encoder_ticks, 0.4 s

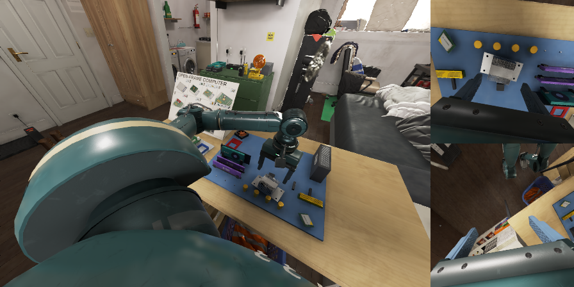R joints 114 67 -81 123 -65 109 -119, 328 -268 295, 1 1 -100, 0 100 1, 110. L joints 63 52 -64 111 76 -100 71, 424 234 85, -1 0 -100, -29 96 1, 84. Torso joints 378. Base. Head 57 40. Camera 75 72 496, 42 64 -64, 84 -54 0
3340,2808,1129,3445,1314,3293,699,110,2764,2639,1322,3311,2918,908,2856,84,378,0,0,2048,2698,2503

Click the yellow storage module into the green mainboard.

3340,2808,1129,3445,1314,3293,698,110,2804,2423,1292,3138,2854,891,2967,84,378,0,0,2048,2697,2503
